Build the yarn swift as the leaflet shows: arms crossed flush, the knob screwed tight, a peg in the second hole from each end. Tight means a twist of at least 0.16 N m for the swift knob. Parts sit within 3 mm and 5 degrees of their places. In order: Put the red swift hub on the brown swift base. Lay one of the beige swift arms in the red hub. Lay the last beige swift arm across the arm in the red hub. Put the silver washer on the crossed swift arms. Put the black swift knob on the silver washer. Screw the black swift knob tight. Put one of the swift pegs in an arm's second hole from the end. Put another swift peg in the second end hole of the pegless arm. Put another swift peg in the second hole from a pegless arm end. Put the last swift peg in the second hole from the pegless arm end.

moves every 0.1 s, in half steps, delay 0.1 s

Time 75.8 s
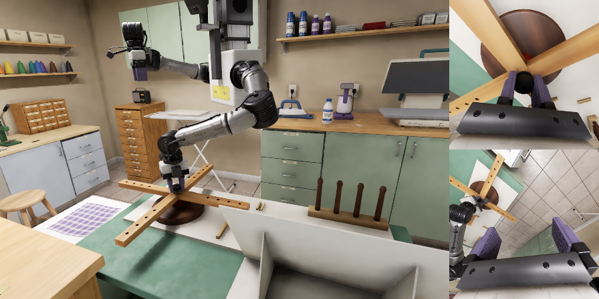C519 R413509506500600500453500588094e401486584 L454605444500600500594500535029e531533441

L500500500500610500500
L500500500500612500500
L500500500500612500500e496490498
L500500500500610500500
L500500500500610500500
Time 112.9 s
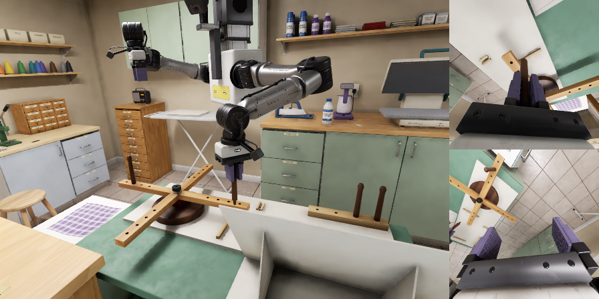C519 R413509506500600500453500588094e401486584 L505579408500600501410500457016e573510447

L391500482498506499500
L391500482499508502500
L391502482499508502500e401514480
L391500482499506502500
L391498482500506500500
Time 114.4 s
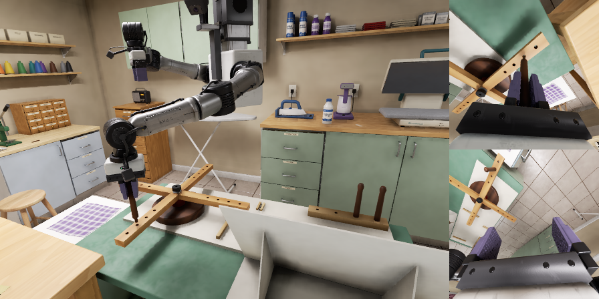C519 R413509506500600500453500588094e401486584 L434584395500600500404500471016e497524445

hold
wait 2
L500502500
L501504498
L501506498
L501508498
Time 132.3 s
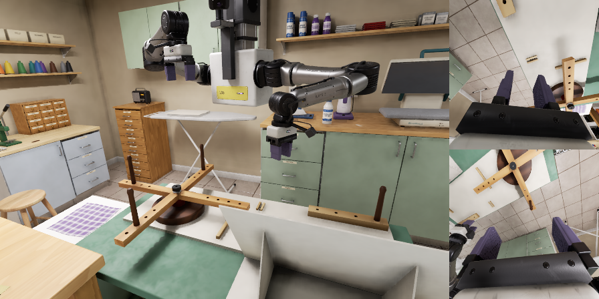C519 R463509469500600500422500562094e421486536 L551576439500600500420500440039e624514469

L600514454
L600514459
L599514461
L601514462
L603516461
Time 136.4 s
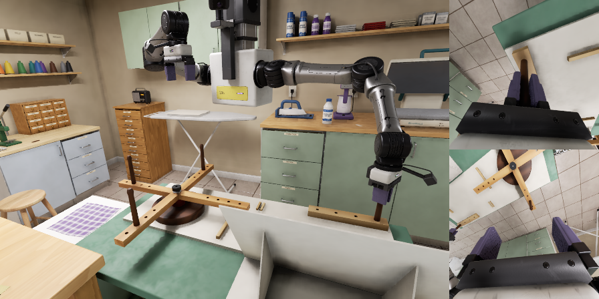C519 R463509469500600500422500562094e421486536 L622604413500600500420500440016e634512479

hold
L500486500
L500464500
L496438500
L486416501
L464412503
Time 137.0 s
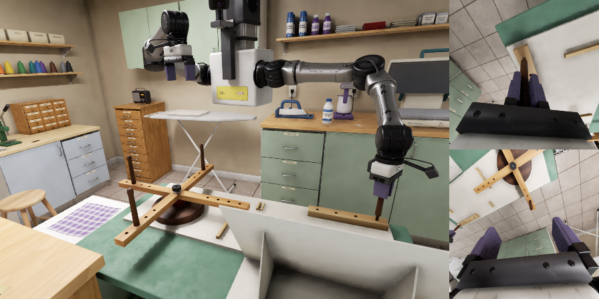C519 R463509469500600500422500562094e421486536 L622597413500600499420500440016e636509482

L435424506502500501500
L408446509
L396466511
L390484510
L388494509
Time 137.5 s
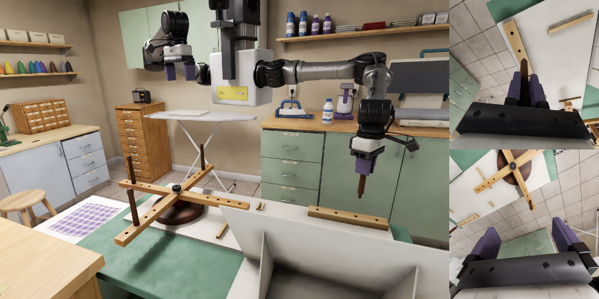C519 R463509469500600500422500562094e421486536 L603579415500600500420500440016e638507484

L387500511
L389502512
L387502511
L387500511e453520452
L387502511e446518452
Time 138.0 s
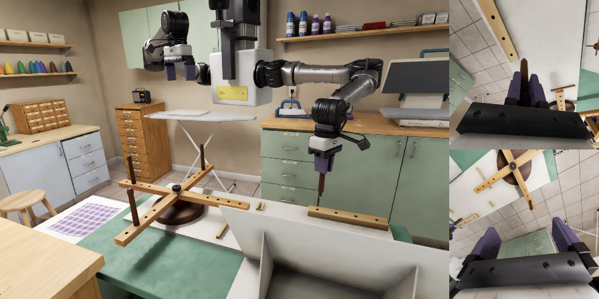C519 R463509469500600500422500562094e421486536 L573579417500600500420500440016e629512474

L388500509e442516452
L389502512
L389500512
L387502511
L387502511
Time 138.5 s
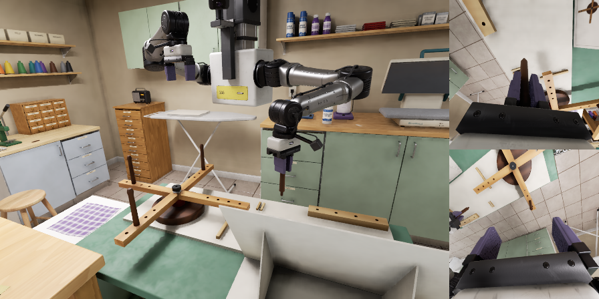C519 R463509469500600500422500562094e421486536 L543579420500600500420500440016e612517461

L387502511499500502500
L390500510
L392502509e412508470
L398508511
L423516508
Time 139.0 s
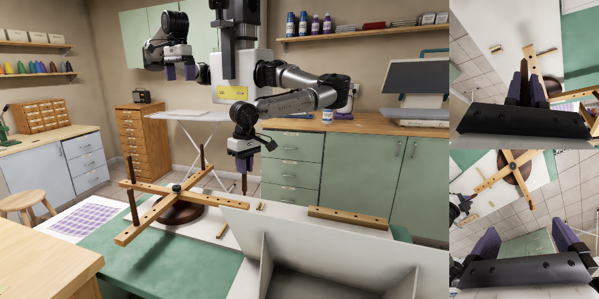C519 R463509469500600500422500562094e421486536 L513580423500600500420500440016e589522451

L456524506
L486520501
hold
L501502498
hold
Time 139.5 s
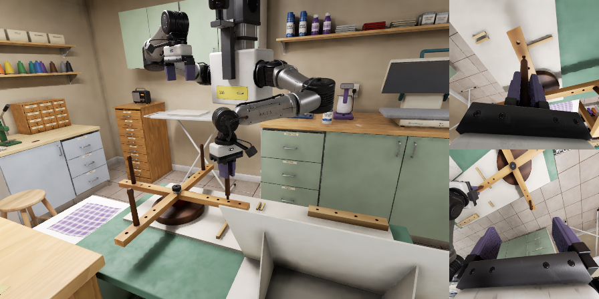C519 R463509469500600500422500562094e421486536 L502584424499600500420499440016e579525449

hold
L502500501
L503502499
L503506499
L501508498
L501510498
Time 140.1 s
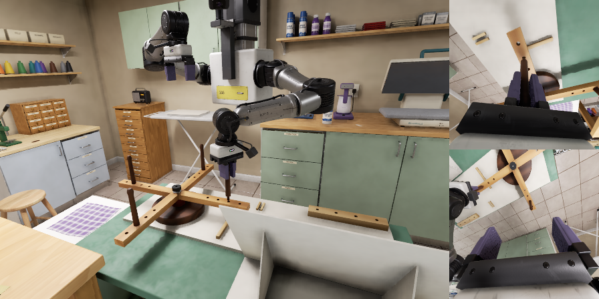C519 R463509469500600500422500562094e421486536 L502585424499600500420499440016e579525449

L500510500
L500510500
L500510500
L500510500
L500510500
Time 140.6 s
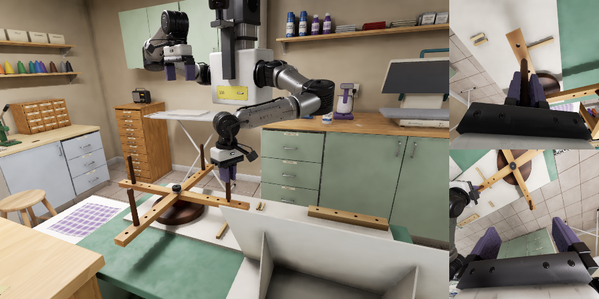C519 R462509469500600500422500562094e421486536 L503587424499600500420499440016e579526449

L500510500
L499510502
L499510502
L500510500
L500508500
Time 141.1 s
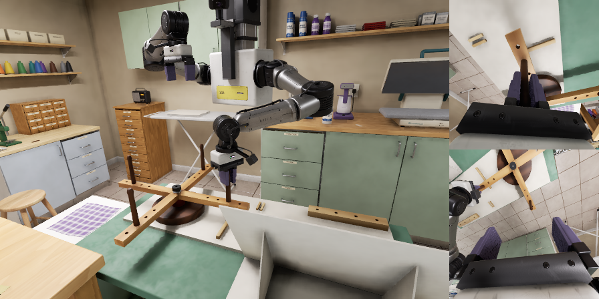C519 R463509469500600500422500562094e421486536 L502590424500600500420499440016e579528449

hold
hold
hold
L500500500500500500520
hold
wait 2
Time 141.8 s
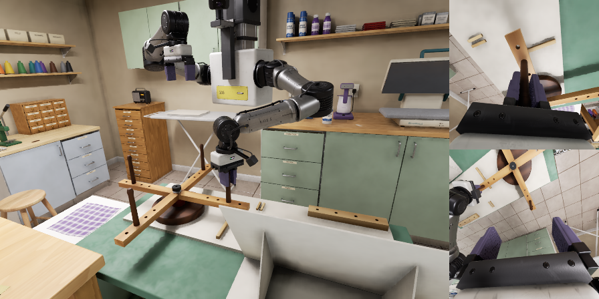C519 R463509469500600500422500562094e421486536 L503591424500600500420499440022e579528449

hold
hold
L500486500
L500462500
L502436501
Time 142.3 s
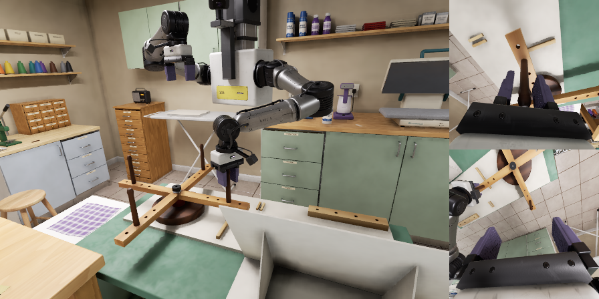C519 R463509469500600500422500562094e421486536 L503589424500600500420499440036e579528449

L504414505
L519420524501500498511
L537448552
L555474574500500500520e567482516
L561486581e569480520
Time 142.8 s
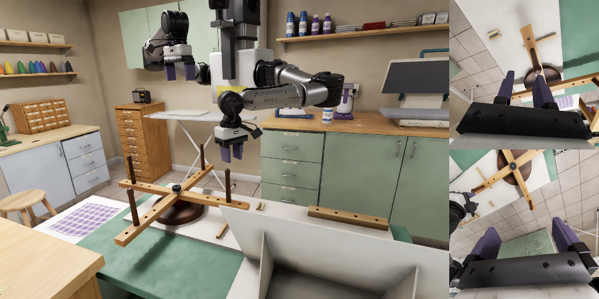C519 R462509469500600500422500562094e421486536 L508571431500600500420500440036e586521450

L554492573500500500524e562486520
L540496556503500499500
L525500534
L510500515
hold
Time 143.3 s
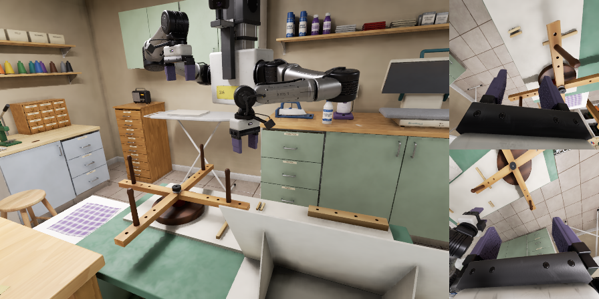C519 R463509469500600500422500562094e421486536 L519569446500600500420500440060e600518454

hold
hold
hold
hold
hold
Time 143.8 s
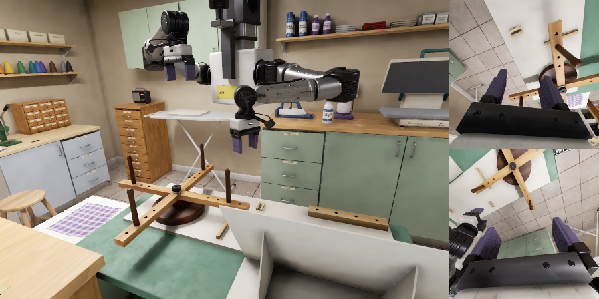C519 R463509469500600500422500562094e421486536 L519569446500600500420500440060e600518454

hold
hold
hold
hold
hold
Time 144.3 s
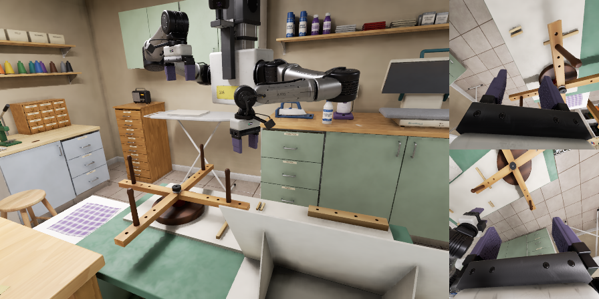C519 R463509469500600500422500562094e421486536 L519569446500600500420500440060e600518454

done
